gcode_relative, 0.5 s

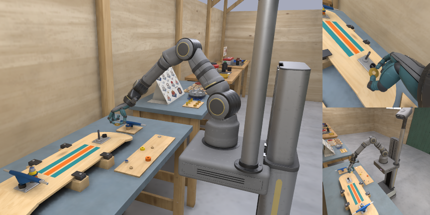R 560 -13 126, -6 25 -97, 97 24 0, 13, tips 14 21 91, 14 56 91, 5 37 57. Base. Camera -84 948 559, 38 -88 -29, -92 -40 1

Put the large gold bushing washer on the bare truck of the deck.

G91 G1 X53.4 Y47.8 Z-7.7 A-0.3 B0.2 C3.8 S0.0
M100 (thumb) 1.1 1.6 -1.2
M100 (index) 0.0 -1.8 0.6
M100 (middle) 0.0 0.0 -2.2
